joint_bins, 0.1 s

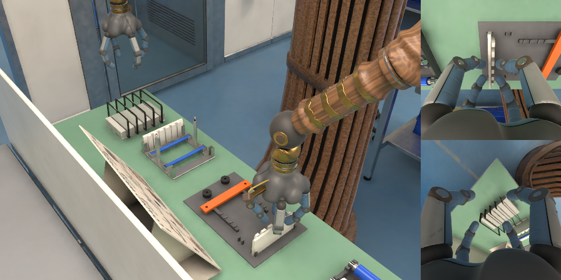R joints 89 39 -100 112 39 -101 -78, 519 -387 191, 0 0 -100, -18 98 0, 99, tips 0 -59 179, 59 0 179, 0 59 179, -59 0 179. L joints 66 84 -147 109 56 -41 -153, 434 422 87, 0 -1 -100, 82 -57 0, 38, tips 0 29 179, 28 0 179, 0 -28 179, -29 0 179. Torso joints 603. Base. Camera 945 1001 928, -38 -69 -62, -87 49 0

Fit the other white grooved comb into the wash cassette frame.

128 128 128 128 128 128 128 130 128 128 128 128 128 128 128 128 128 128 128 128 127 125 128 126 125 126 131 49 128 128 128 128 128 128 128 128 128 128 128 128 128 128 128 128
